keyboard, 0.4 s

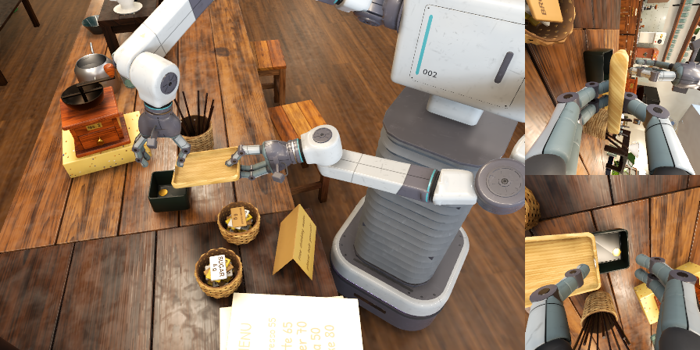R -269 640 667, -17 99 -1, -99 -17 0, 65, tips 0 -42 146, 12 40 147, -12 40 147. L -100 672 675, -97 26 0, -26 -97 0, 0, tips 0 9 145, 12 -8 146, -12 -8 146. Camera 1592, -3 72 69, 100 4 0

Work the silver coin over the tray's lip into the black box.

R> d2 f8 L> x1
